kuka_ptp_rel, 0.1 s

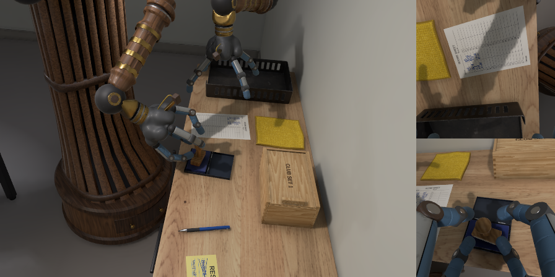R joints -48 103 126 121 -43 -93 2, 672 -34 94, 44 68 -58, 25 -72 -65, 58, tips 0 -39 179, 38 0 179, 0 39 179, -39 0 179. L joints 59 75 -85 135 75 -101 152, 530 217 141, 14 -1 -99, -18 -98 -1, 195, tips 0 137 159, 138 0 162, 0 -138 162, -138 0 162. Torso joints 283. Camera 1329 -592 816, -56 53 -63, 65 76 6

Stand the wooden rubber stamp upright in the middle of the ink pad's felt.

R: PTP_REL {A1 0.00, A2 1.04, A3 -1.66, A4 1.51, A5 -1.64, A6 -1.30, A7 -0.03}
